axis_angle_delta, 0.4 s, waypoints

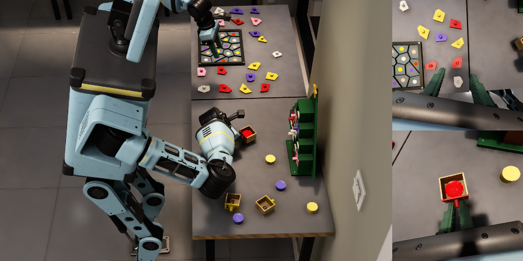R 414 71 43, 49 30 -82, 51 -86 -1, 10. L 347 398 202, 33 -9 -94, -25 -97 0, 51. Base. Camera 283 -1342 1639, -1 67 -74, 100 -1 -3

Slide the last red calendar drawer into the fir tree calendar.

right position: 2.0 -2.2 4.1; rotation: -0.04 0.02 -1.00 6.9; gripper: 0.7
left position: 0.0 0.0 0.0
